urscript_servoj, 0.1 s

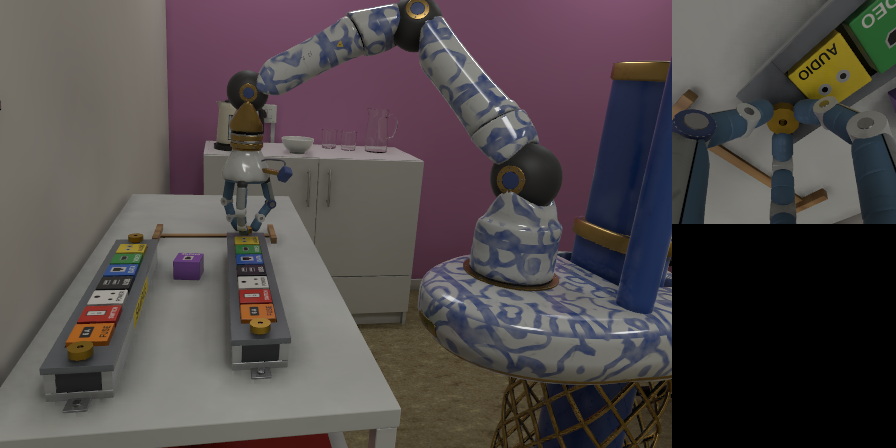R joints 61 40 46 94 146 -60 162, 491 -242 922, 0 -1 -100, 97 23 0, 20, tips 0 -18 146, 15 9 146, -17 8 147. Torso joints 510. Base. Camera 601 731 1214, -28 -92 -28, -96 27 6
servoj([1.0637, 0.7058, 0.8048, 1.6412, 2.5564, -1.0443, 2.8328])
rq_move(219)
set_thumb([0.000, -0.018, 0.146])
set_index([0.015, 0.009, 0.146])
set_middle([-0.017, 0.008, 0.147])
set_torso([0.510])
set_base([0.000, 0.000, 0.0000])

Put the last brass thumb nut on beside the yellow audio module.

servoj([1.0879, 0.7156, 0.8440, 1.6385, 2.5325, -1.0615, 2.7136])
rq_move(244)
set_thumb([0.000, -0.017, 0.145])
set_index([0.014, 0.008, 0.146])
set_middle([-0.016, 0.007, 0.146])
set_base([0.000, 0.000, 0.0001])
